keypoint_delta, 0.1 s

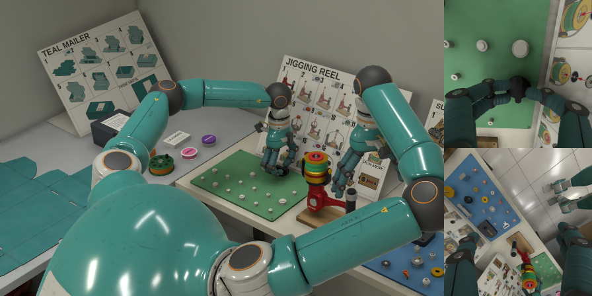R 246 899 1307, 0 100 1, -97 0 -24, 126, tips 0 -75 146, 12 74 147, -12 74 147. L 80 1136 1738, 0 100 0, 69 0 72, 21, tips 0 20 129, 12 -18 131, -12 -18 130. Base. Camera 1153, -4 52 85, 100 8 0

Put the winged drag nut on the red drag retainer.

R500500500 L500500500493500493506500507t500495500i500505500m500505500 B500500500
